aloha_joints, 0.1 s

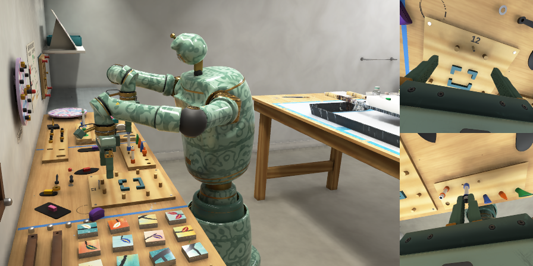R joints 117 13 -86 104 -114 114 59, 429 10 140, 1 1 -100, -8 -100 -1, 9. L joints 109 48 -90 91 132 -116 81, 567 282 89, 0 0 -100, 0 -100 0, 110. Torso joints 215. Base. Camera 753 1453 557, -39 -88 -28, -92 40 3
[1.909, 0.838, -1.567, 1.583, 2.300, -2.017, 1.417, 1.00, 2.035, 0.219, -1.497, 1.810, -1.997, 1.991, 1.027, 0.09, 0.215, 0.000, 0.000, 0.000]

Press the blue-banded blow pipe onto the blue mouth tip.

[1.909, 0.839, -1.567, 1.584, 2.300, -2.017, 1.417, 1.00, 2.080, 0.395, -1.507, 1.880, -1.962, 2.019, 0.911, 0.00, 0.215, 0.000, 0.000, 0.000]
